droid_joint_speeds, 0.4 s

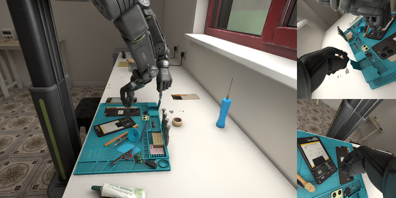R joints 54 39 -117 87 105 -43 -107, 281 -163 825, 3 -2 -100, -76 64 -4, 3, tips 12 32 104, 20 47 106, 5 47 105, -8 34 52, -18 34 47. L joints 61 4 -122 58 123 -17 -55, 434 -71 842, -6 0 -100, -13 99 1, 0, tips 28 -65 79, 24 -89 104, 5 -33 54, -8 -32 49, -18 -31 46. Torso joints 925. Base. Camera 324 -808 1180, 6 89 -45, 100 -6 2

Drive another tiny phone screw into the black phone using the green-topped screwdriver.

[-0.06, 0.17, 0.00, 0.13, 0.03, 0.43, 0.46, 1.00, 0.000, 0.000, 0.000, 0.000, 0.000, 0.000, 0.000, 0.000, 0.000, 0.000, 0.000, 0.000, 0.000, 0.000, 0.000, 0.01, 0.00, 0.00, 0.01, 0.00, 0.00, 0.01, 1.00, 0.000, 0.000, 0.000, 0.000, 0.000, 0.000, 0.000, 0.000, 0.000, 0.000, 0.000, 0.000, 0.000, 0.000, 0.000, -0.002, 0.000, 0.000, 0.000]
